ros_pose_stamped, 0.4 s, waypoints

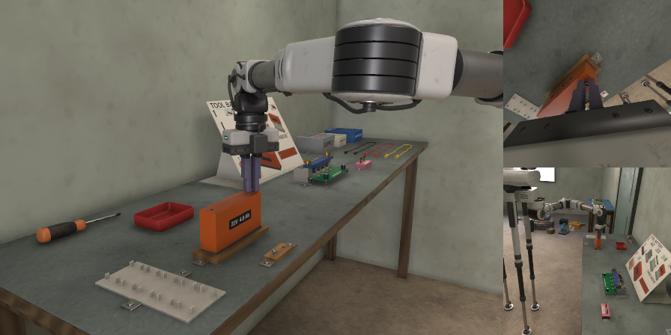R 744 93 108, 0 0 -100, -50 -86 0, 8. Base. Camera 318 763 323, 52 -83 -22, -85 -53 -1
pose: {position: {x: 0.7440, y: 0.0933, z: 0.1076}, orientation: {x: -0.966, y: 0.260, z: -0.001, w: 0.001}}
gripper: {position: 0.0078}
base: {forward: 0.0000, left: 0.0000, turn_left: 0.000}

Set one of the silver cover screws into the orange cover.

pose: {position: {x: 0.7431, y: 0.0928, z: 0.1066}, orientation: {x: -0.741, y: 0.672, z: -0.001, w: 0.001}}
gripper: {position: 0.0000}
